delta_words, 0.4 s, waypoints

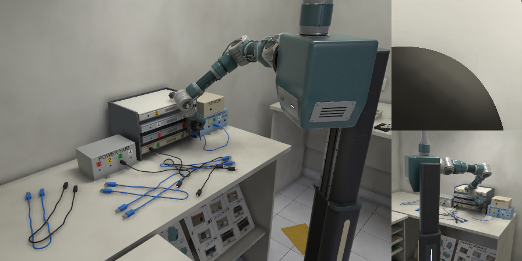R -26 583 1399, -19 97 14, 75 6 66, 8, tips 9 35 123, 22 57 125, 7 59 126, -10 43 56, -22 41 50. Base. Camera 639, 0 38 92, 100 1 0

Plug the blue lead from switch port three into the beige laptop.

R left 18 up 2 away 1 tipnear 1 tipleft 1 close 8t513545472i496475487m498474484r499500500l500500500 B500500499
